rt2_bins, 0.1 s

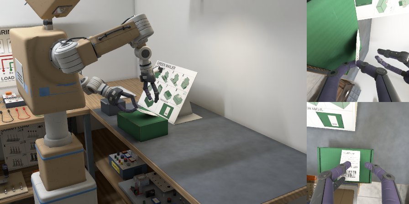R 453 -87 177, 20 1 -98, 6 -100 0, 34, tips 0 -25 146, 0 25 147. L 382 -39 132, 62 -66 -42, 49 -9 87, 0, tips 0 2 143, 0 -8 144. Base. Camera -289 -1464 659, 45 84 -30, 88 -48 -2

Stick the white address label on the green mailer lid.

0 128 134 120 128 128 128 187 128 128 128 128 128 128 128 128 124 127 134 127 255 128 128 128 128 128 128 128 128 128
